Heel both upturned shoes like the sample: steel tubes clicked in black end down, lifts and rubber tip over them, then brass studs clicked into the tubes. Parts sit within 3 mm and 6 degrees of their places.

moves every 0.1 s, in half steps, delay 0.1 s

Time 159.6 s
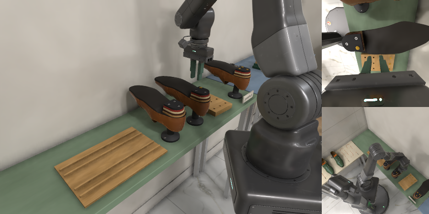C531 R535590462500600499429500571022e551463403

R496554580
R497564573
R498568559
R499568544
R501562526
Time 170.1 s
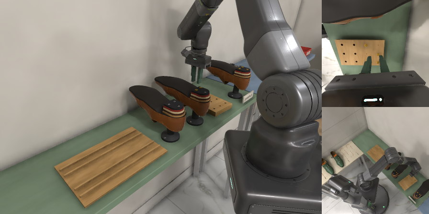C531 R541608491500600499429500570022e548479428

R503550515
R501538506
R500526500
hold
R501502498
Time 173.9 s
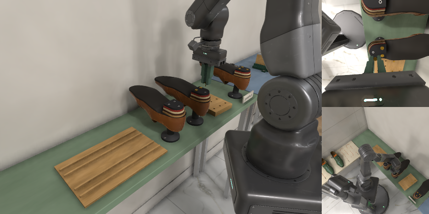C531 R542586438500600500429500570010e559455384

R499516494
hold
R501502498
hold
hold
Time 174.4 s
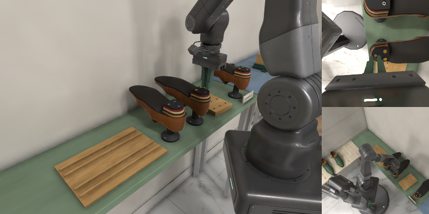C531 R542588437500600500429500570010e558455385

R498504499
R500508497
R501510498
R501512498
R498516499
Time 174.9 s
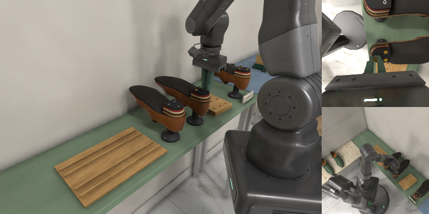C531 R542590437500600500429500570010e557455386

R500518497
hold
R501502498
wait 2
R501500498500500500510
R501500498500500500506
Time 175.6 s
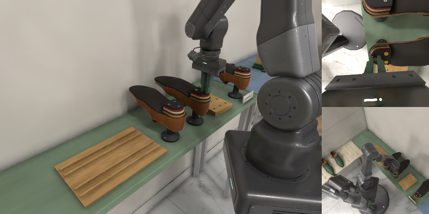C531 R542593437500600500429500570010e555456389

hold
hold
hold
hold
R500496497
R500488497
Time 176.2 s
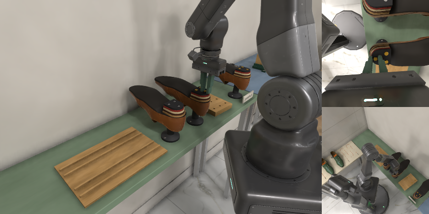C531 R542593437500600500429500570016e555456389

R505486494
R514492485
R515506484
R508518489
R502522497
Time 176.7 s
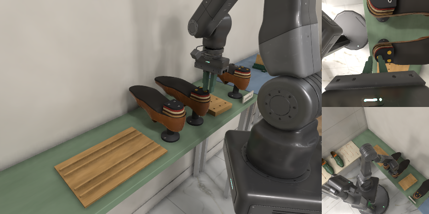C531 R544592434499600500429500570016e557455386

R501528498
R501528498
R501528496
R501518496
R501502496
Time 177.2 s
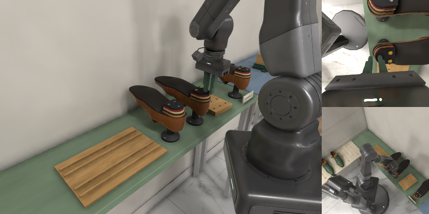C531 R544592434498600501429498570016e557455387

R501494496
R501494498
hold
hold
R500498497
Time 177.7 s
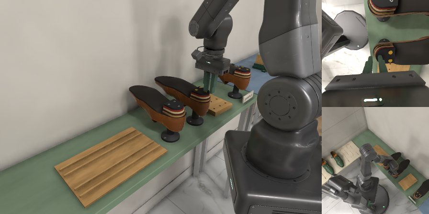C531 R544592434499600500429500570016e557455386

hold
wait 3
R500488503500500500506
R502480511
R502486534
R503500558
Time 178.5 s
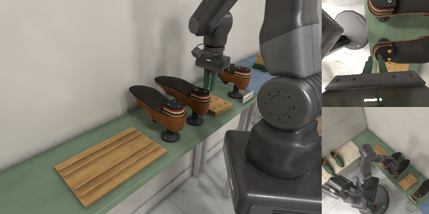C531 R544589435499600500429500570016e558455385

R505514582
R508526594
R509532600
R509536600
R510538598
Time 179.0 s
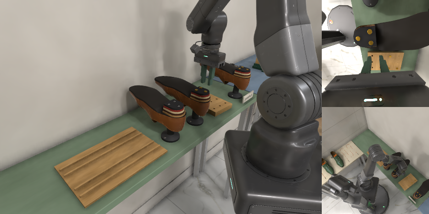C531 R546594458499600499429500570022e555462402

R509542597
R509544597503500500500
R508546594
R508546589
R506548580
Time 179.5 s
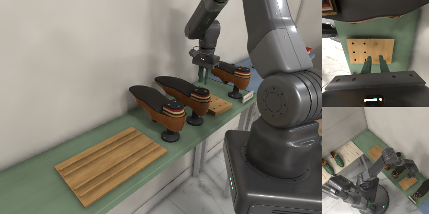C531 R548606485500600499429500570022e552476425

R505546562
R504542544
R503534522
R500526507
R500512500
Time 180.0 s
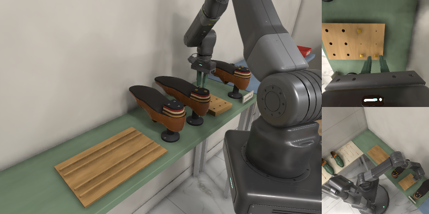C531 R549618501500600500429500570022e551490439

R500502497
hold
hold
R500508500
R501518498
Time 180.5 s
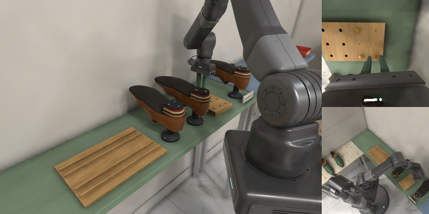C531 R549619501500600500429500570022e551491440

R501520498
R501514498
hold
R500500497
hold
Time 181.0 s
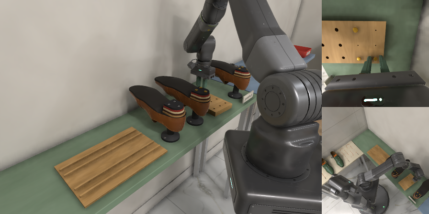C531 R549624501500600500429500570022e550493442

hold
R500498500500500500478
hold
hold
hold
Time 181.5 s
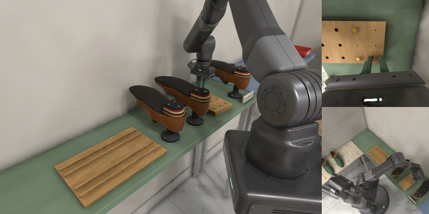C531 R549624501500600500429500570012e550493442

hold
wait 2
R500486497
R501470496
R499452492
R495438486
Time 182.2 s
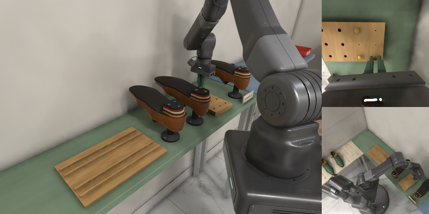C531 R549619500500600500429500570010e551491440

R486426469
R478422450
R470426434
R465434423
R462444415
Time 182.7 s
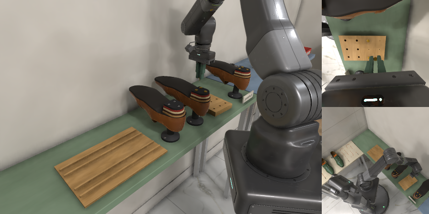C531 R544600488500600500429500570010e551477426

R460452411
R459460408
R459466406
R457470404
R456472403
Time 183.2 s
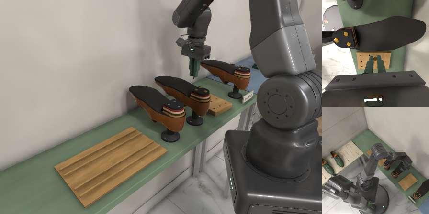C531 R533589464500600501429500570010e550464404

R456478403
R456482403
R456486403
R456488403
R458494407
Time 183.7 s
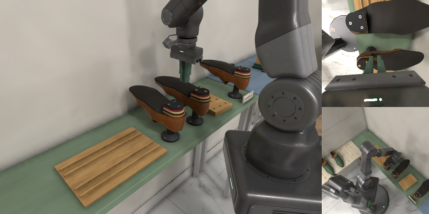C531 R521584438500600501429500570010e551456385

R461500412
R467510427
R474516445
R485522471
R494522488
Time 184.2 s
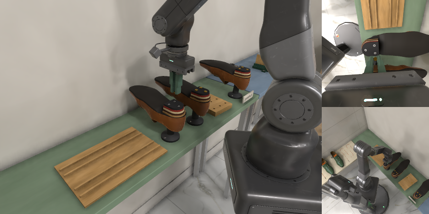C531 R512585418500600500429500570010e550454375

R500514497
hold
hold
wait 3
R502500501
hold
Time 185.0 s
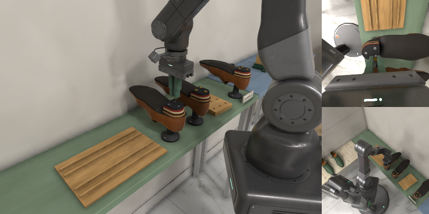C531 R512588418500600500429500570010e548455376

hold
hold
R500504500
R500508500
R500512500
R501512498
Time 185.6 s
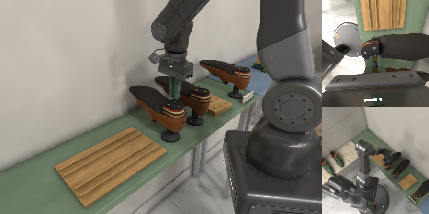C531 R512589418500600500429500570010e547456377

R501514498
R501516498
R501512498
hold
hold
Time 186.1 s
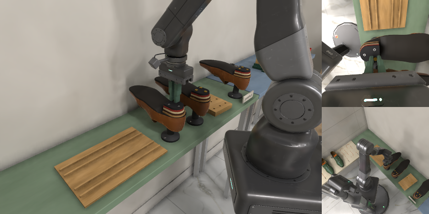C531 R512593418500600500429500570010e544457379

R501502498500500500510
R501502498500500500506
hold
hold
R501496498
R501488498
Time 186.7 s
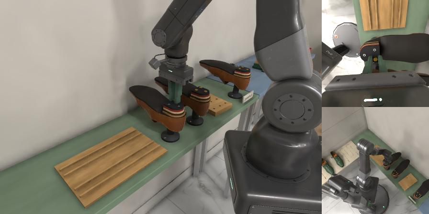C531 R512593418500600500429500570016e544457379

R495486504
R487492513
R486506515
R493518510
R499522502
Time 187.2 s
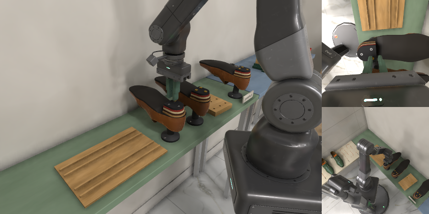C531 R510592420500600500429500570016e543457379

R500526500
R500528500
hold
R500520500
R500502500
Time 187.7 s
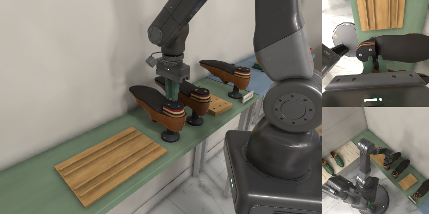C531 R509592421500600500429500570016e542458380

R500494500
R500494500
hold
hold
hold
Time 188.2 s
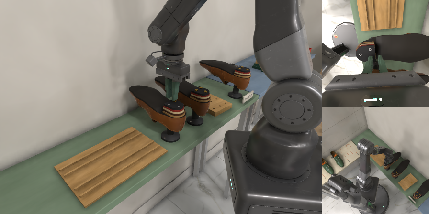C531 R509592421500600500429500570016e543457380

R503486502500500500506
R508472509
R518468526
R528470546
R541474569
R548478585
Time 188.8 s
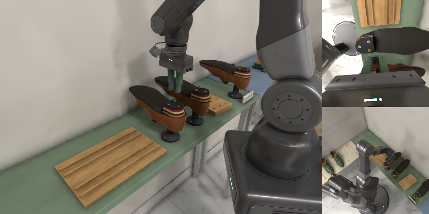C531 R513585427500600500429500570022e548456379

R554488591
R556498595
R557510594
R555520592
R553534588
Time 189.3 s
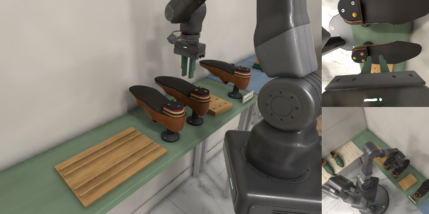C531 R527583452499600499429500570022e551458392

R550548583
R543564576
R537578564
R528586546
R518588529
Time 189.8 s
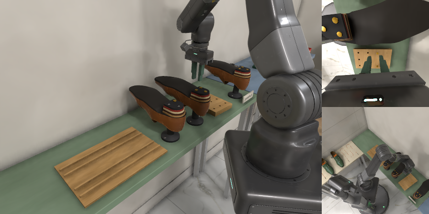C531 R539598474500600499429500570022e549469414

R511578516
R505564506
R502546501
R501532498
R501516498
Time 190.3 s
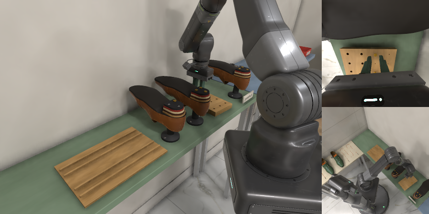C531 R542617479500600500429500570022e546481429

hold
R500498497
hold
hold
hold
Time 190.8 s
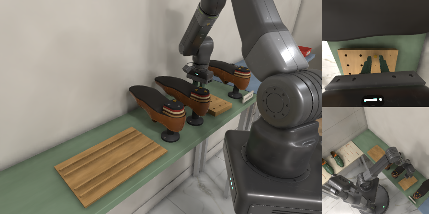C531 R542620479500600500429500570022e545482430

R500508500
R500518500
R501520498
R501514498
hold
hold
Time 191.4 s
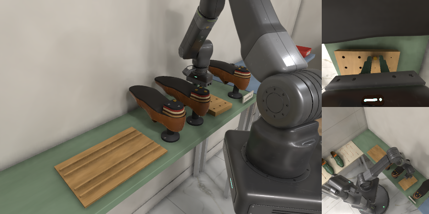C531 R542623479500600500429500570022e544485432

hold
hold
R500498497500500500478
hold
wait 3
R501500498
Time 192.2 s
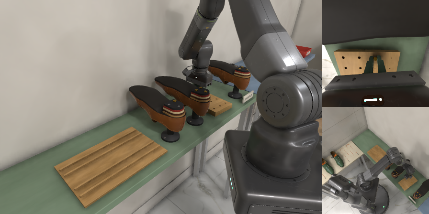C531 R542624479500600500429500570011e544485432

R501498498
R501486498
R501470498
R498450496
R497434490
R492418481
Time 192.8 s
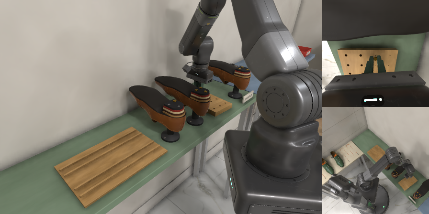C531 R542618479500600500429500570010e546481428

R485408471
R477408455
R469416441
R462428428
R458440420
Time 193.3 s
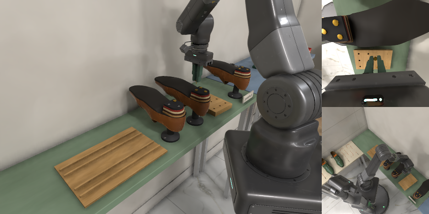C531 R537594469500600500429500570010e549466409

R453452414
R451462410
R450472407
R449480406
R447490404
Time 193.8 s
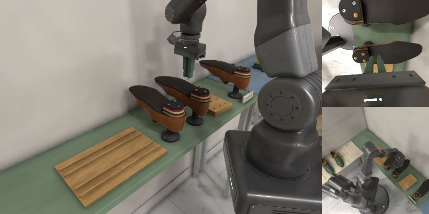C531 R524582446500600500429500570010e552457387

R447496404
R449504408
R454512415
R462522431
R472526448
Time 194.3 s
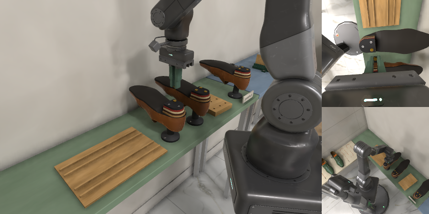C531 R511582421500600500429500570010e551454375

R485528471
R496526489
R500516497
R500504500
hold
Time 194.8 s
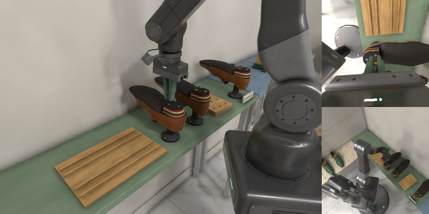C531 R507588414500600500429500570010e546455375

hold
R501504498
R500508497
R500510497
R500512500
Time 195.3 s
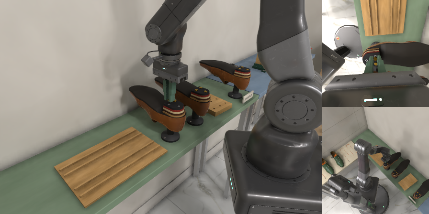C531 R507590413500600500429500570010e545456375

R500516500
R501516498
R501510498
hold
hold
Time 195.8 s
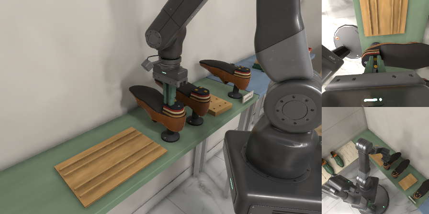C531 R507593413500600500429500570010e542457376

R501500498
hold
hold
hold
hold
hold
hold
hold
R501500498500500500510
R501500498500500500506
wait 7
R500498500
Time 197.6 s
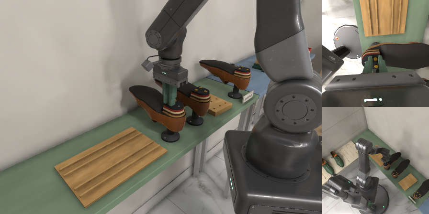C531 R507593413500600500429500570016e542457376

R500496500
R500492500
R497488500
R491492508
R486500515
R489514512
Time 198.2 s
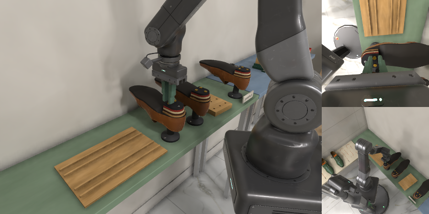C531 R506591414500600500429500570016e543457376

R496522502
R501524498
R501528498
hold
R501524498
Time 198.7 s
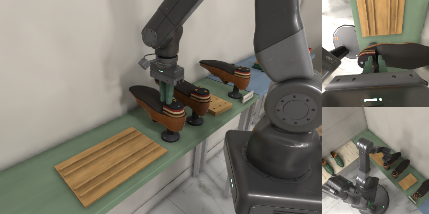C531 R504592416500600500429500570016e540458378

R501510498
R501496498
R501492498
hold
hold
